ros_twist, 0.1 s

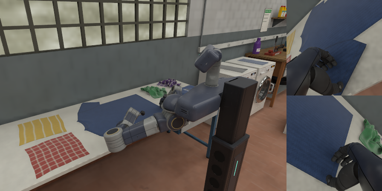R 600 -239 830, 0 0 -100, 100 0 0, 39, tips 15 24 124, 21 75 125, 4 80 125, -12 77 122, -28 79 109. L 486 239 829, -1 -1 -100, -100 0 1, 44, tips 15 -18 124, 21 -76 125, 4 -78 125, -12 -78 122, -28 -79 110. Base. Camera -485 850 1611, 72 -57 -40, -62 -79 0

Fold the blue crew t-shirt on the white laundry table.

right_twist: {linear: {x: 0.000, y: 0.000, z: 0.000}, angular: {x: 0.00, y: 0.00, z: 0.00}}
right_gripper: {position: 0.040}
right_thumb: {thumb_x: -0.003, thumb_y: -0.103, thumb_z: 0.015}
right_index: {index_x: 0.000, index_y: 0.053, index_z: 0.007}
right_middle: {middle_x: 0.000, middle_y: 0.013, middle_z: 0.007}
right_ring: {ring_x: 0.000, ring_y: 0.000, ring_z: 0.000}
right_little: {little_x: 0.000, little_y: 0.000, little_z: 0.000}
left_twist: {linear: {x: 0.000, y: 0.000, z: 0.000}, angular: {x: 0.00, y: 0.00, z: 0.00}}
left_gripper: {position: 0.044}
left_thumb: {thumb_x: 0.000, thumb_y: 0.000, thumb_z: 0.000}
left_index: {index_x: 0.000, index_y: 0.000, index_z: 0.000}
left_middle: {middle_x: 0.000, middle_y: 0.000, middle_z: 0.000}
left_ring: {ring_x: 0.000, ring_y: 0.000, ring_z: 0.000}
left_little: {little_x: 0.000, little_y: 0.000, little_z: 0.000}
cmd_vel: {linear: {x: 0.000, y: 0.000}, angular: {z: 0.00}}
